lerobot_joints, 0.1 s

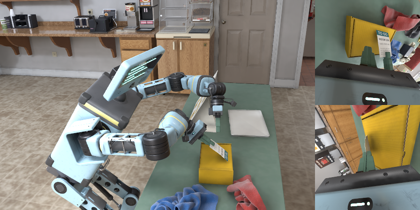R joints 136 24 -98 112 -133 84 4, 598 -56 159, 78 -1 -62, -62 0 -78, 0. L joints 136 24 -92 72 -65 73 -132, 628 57 175, 6 -46 -88, 1 -89 46, 0. Torso joints 303. Base. Camera 608 -1392 952, -18 90 -40, 98 17 -5
{"right_j1.pos": 136.1, "right_j2.pos": 23.5, "right_j3.pos": -98.2, "right_j4.pos": 112.4, "right_j5.pos": -132.7, "right_j6.pos": 84.0, "right_j7.pos": 4.2, "right_grip.pos": 0, "left_j1.pos": 135.6, "left_j2.pos": 24.3, "left_j3.pos": -91.9, "left_j4.pos": 72.1, "left_j5.pos": -64.6, "left_j6.pos": 73.2, "left_j7.pos": -131.9, "left_grip.pos": 0, "t1.pos": 303.4, "forward.pos": 0.0, "left.pos": 0.0, "turn_left.pos": 0.0}

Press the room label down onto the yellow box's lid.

{"right_j1.pos": 134.5, "right_j2.pos": 23.7, "right_j3.pos": -99.3, "right_j4.pos": 113.9, "right_j5.pos": -134.9, "right_j6.pos": 84.2, "right_j7.pos": 6.0, "right_grip.pos": 0, "left_j1.pos": 133.8, "left_j2.pos": 18.0, "left_j3.pos": -91.3, "left_j4.pos": 67.2, "left_j5.pos": -65.3, "left_j6.pos": 71.2, "left_j7.pos": -131.0, "left_grip.pos": 0, "t1.pos": 303.4, "forward.pos": -0.1, "left.pos": 0.1, "turn_left.pos": 0.0}
